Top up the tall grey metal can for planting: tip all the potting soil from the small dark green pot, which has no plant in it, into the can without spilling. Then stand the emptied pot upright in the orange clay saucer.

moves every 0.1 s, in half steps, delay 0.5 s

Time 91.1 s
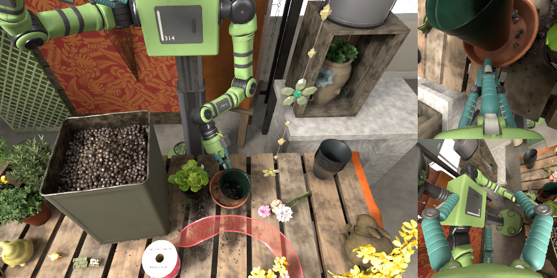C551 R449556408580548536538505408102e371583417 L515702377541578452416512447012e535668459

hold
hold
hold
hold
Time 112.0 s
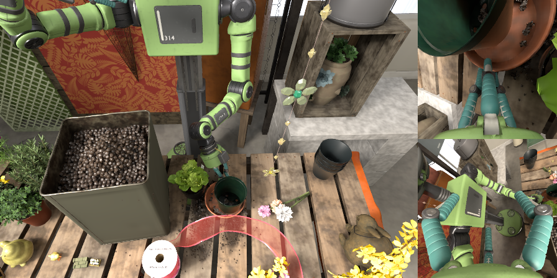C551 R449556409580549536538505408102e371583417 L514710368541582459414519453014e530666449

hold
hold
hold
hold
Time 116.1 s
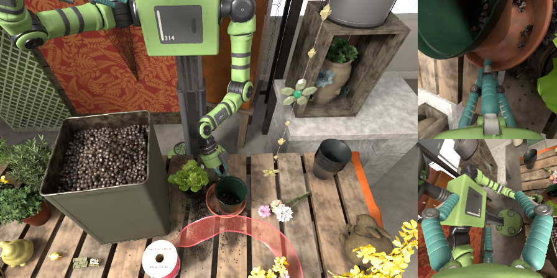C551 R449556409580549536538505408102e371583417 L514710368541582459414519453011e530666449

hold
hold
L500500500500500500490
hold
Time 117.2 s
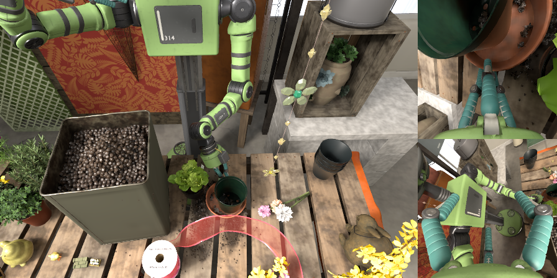C551 R449556409580549536538505408102e371583417 L514710368540582459414519453012e530666449

hold
hold
hold
hold
L500500500500500500503
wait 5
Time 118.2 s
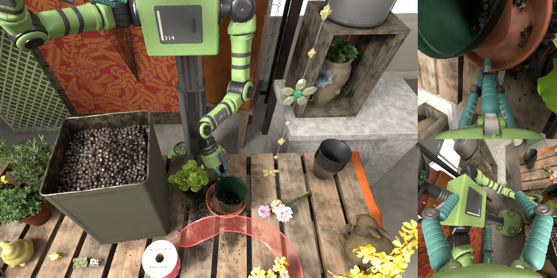C551 R449556409580549536538505408102e371583417 L514710368540582459414519453012e530666449

hold
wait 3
L500500500500500500505
hold
hold
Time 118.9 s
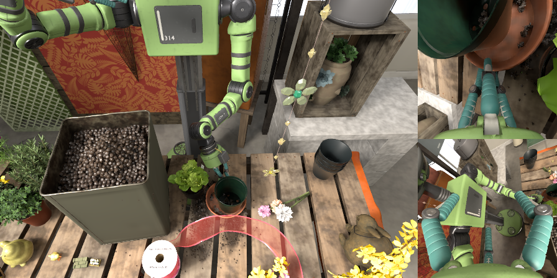C551 R449556409580549536538505408102e371583417 L514710368540582459414519453015e530666449

hold
L500500500500500500506
L500498502
L499492504500500500504
L498480510
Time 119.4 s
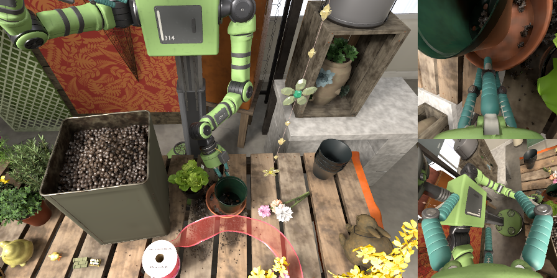C551 R449556409580549536538505408102e371583417 L514710368540582459414519453020e530666449

L497464516
L495438528e509502508
L491412539500502500515e511502508
L485392548500510500500e517502507
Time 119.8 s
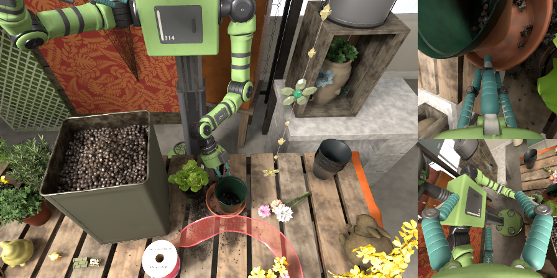C551 R449556409580549536538505408102e371583417 L514710368540582459414519453026e530666449

L480384549500520500540
L477386547500532500500
L478398541500536500540
L488420530500534498524
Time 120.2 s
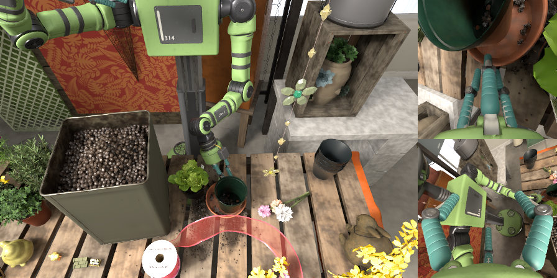C551 R449556409580548536538505408102e371583417 L514705370540582459414519453030e531666450

L498444520500526498500
L502468509
hold
L500496500
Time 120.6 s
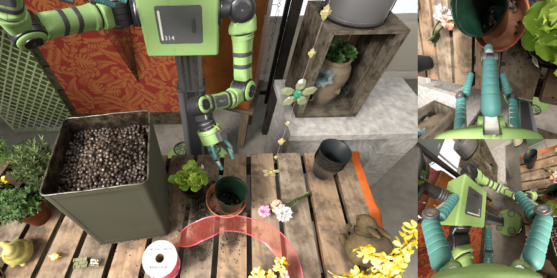C551 R449556409580548536538505408102e371583417 L511690377537582456411518458066e534666451

hold
hold
hold
hold
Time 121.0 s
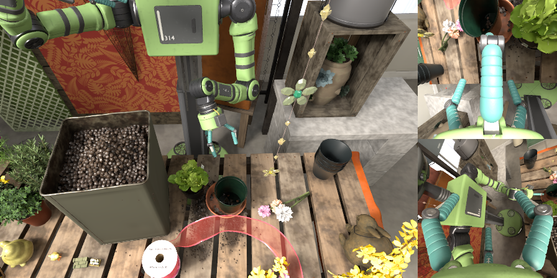C551 R449556409580548536538505408102e371583417 L509676382529582450405519475102e537666451

hold
hold
hold
hold
hold
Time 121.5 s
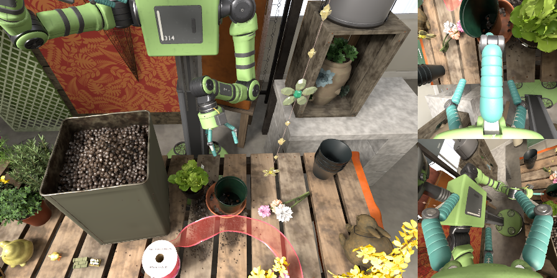C551 R449556409580549536538505408102e371583417 L509676382529582450405519476102e537666450

hold
hold
hold
hold
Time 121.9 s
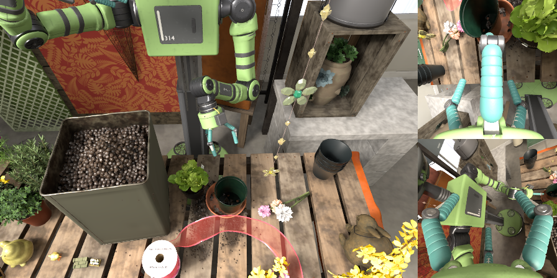C551 R449556409580549536538505408102e371583417 L509676382529582450405519476102e537666450

hold
hold
hold
hold
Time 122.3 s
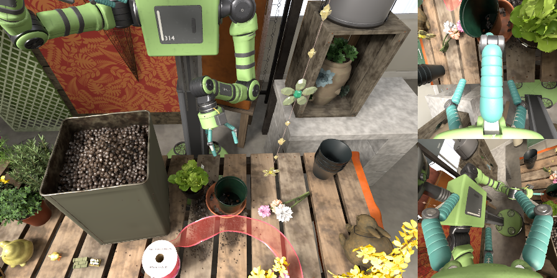C551 R449556409580549536538505408102e371583417 L509676382529582450405519476102e537666450

done
